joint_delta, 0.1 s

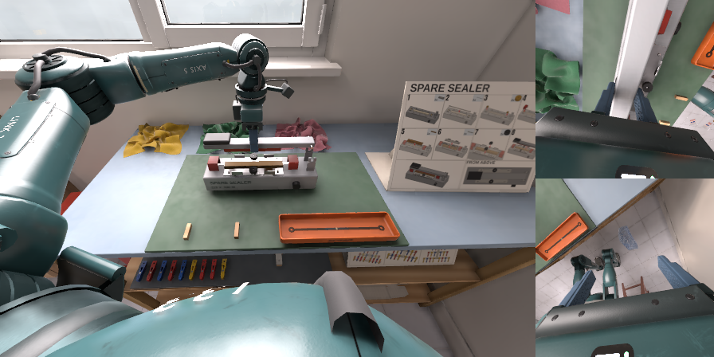R joints 143 70 -107 109 -61 115 -137, 337 -341 305, 0 1 -100, 0 -100 -1, 110. L joints 99 39 -93 88 -84 93 -21, 514 195 135, 1 1 -100, -94 -34 -1, 34. Torso joints 247. Base. Head 18 45. Camera 107 25 438, 67 22 -71, 31 -95 0

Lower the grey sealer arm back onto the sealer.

R500500500501500500500500 L494514500550500494536467 B500500500 E500500
